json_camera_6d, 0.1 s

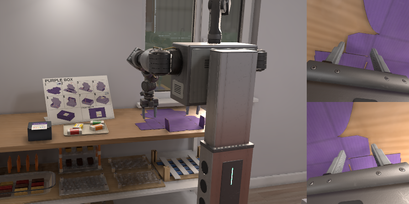R 265 73 2290, -11 95 28, 94 1 35, 66. L -25 92 2188, 1 94 33, 94 -12 31, 66. Base. Camera 647, 3 -97 -24
{"right": {"position": [0.265, 0.073, 2.290], "rotation": [-0.328, -0.304, 0.895, 0.938, 0.006, 0.346], "gripper": 0.066}, "left": {"position": [-0.025, 0.092, 2.188], "rotation": [-0.332, -0.305, 0.893, 0.943, -0.120, 0.310], "gripper": 0.066}, "base": [0.000, 0.000, 0.000]}

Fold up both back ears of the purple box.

{"right": {"position": [0.265, 0.089, 2.294], "rotation": [-0.329, -0.303, 0.895, 0.938, 0.005, 0.346], "gripper": 0.066}, "left": {"position": [-0.025, 0.107, 2.191], "rotation": [-0.332, -0.305, 0.893, 0.943, -0.120, 0.310], "gripper": 0.066}, "base": [0.000, 0.000, 0.000]}
